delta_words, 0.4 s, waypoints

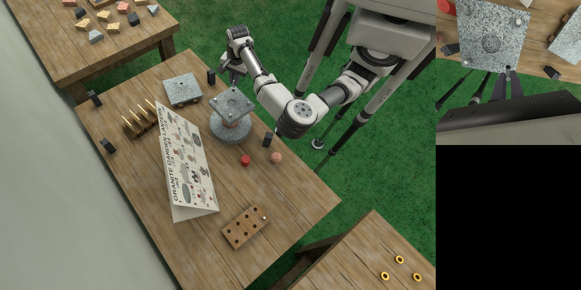R 67 798 717, 0 100 0, -88 0 47, 11. Base. Camera 1042, 0 89 46, 100 0 0

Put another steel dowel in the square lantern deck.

R down 8 away 1 tipleft 1 close 11 B500500500
